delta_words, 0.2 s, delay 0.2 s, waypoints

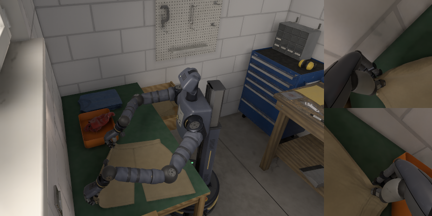R -334 1124 1135, 0 100 0, -98 0 -20, 0, tips 15 36 125, 22 51 126, 2 51 126, -13 47 122, -27 49 109. L -355 1106 735, 0 100 0, 98 0 20, 0, tips 17 -36 125, 22 -52 126, 2 -49 125, -12 -47 122, -27 -49 109. Base. Camera 1333, 0 58 82, 100 -1 0

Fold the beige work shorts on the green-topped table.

R right 10 up 20 tipaway 0t504536482i496478490m503490495r500499499l500500500 L right 20 up 40 tipaway 0t502467484i496520491m503508495l500500500 B500500500
